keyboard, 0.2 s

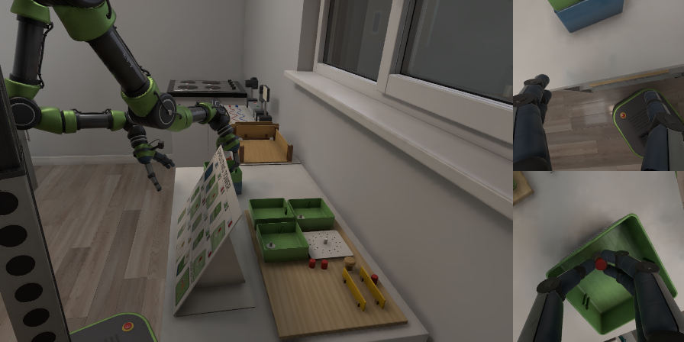R -95 544 1178, -7 98 -18, -98 -4 20, 7, tips 0 -12 145, 12 12 146, -12 13 146. L -330 566 1170, 53 84 13, -7 19 -98, 126, tips 0 75 145, 12 -74 147, -12 -74 147. Base. Camera 1513, 2 41 91, 100 -5 0

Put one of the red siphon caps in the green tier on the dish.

R> f1 x7 thumb 0 -1 0
